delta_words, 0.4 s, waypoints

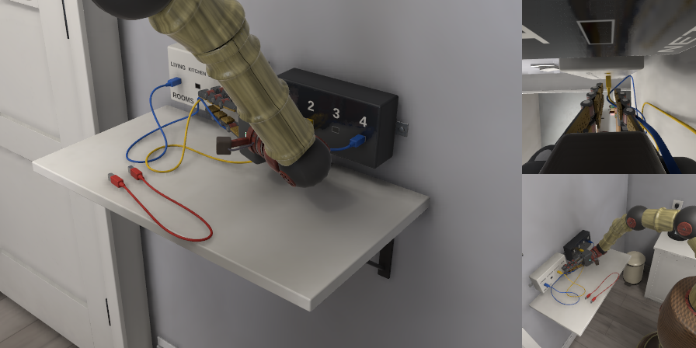R -88 483 1152, -56 0 83, 1 100 1, 23. Camera 582, 0 48 88, 100 0 0

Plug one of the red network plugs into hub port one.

R left 26 up 4 near 58 tipaway 0
